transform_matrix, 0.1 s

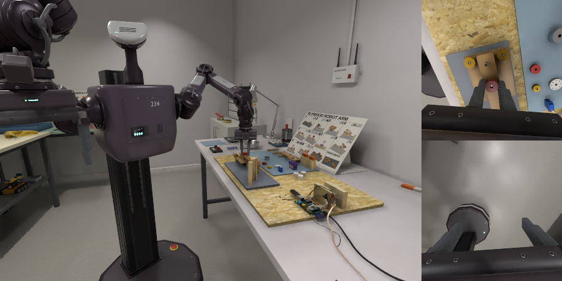R 425 -323 298, 0 0 -100, 0 -100 0, 110. L 201 492 93, 0 0 -100, 74 67 0, 23. Base. Camera 847 -339 410, -72 66 -23, 68 73 -3
right matrix: 1.000 0.000 -0.002 0.425 0.000 -1.000 0.001 -0.323 -0.002 -0.001 -1.000 0.298; gripper: 0.110
left matrix: -0.668 0.744 -0.003 0.201 0.744 0.668 0.003 0.492 0.004 0.000 -1.000 0.093; gripper: 0.023
base: 0.000 0.000 0.000

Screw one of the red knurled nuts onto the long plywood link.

right matrix: 1.000 0.000 -0.001 0.425 0.000 -1.000 0.001 -0.323 -0.001 -0.001 -1.000 0.298
left matrix: -0.257 0.966 -0.002 0.202 0.966 0.257 0.004 0.493 0.004 -0.001 -1.000 0.093; gripper: 0.000
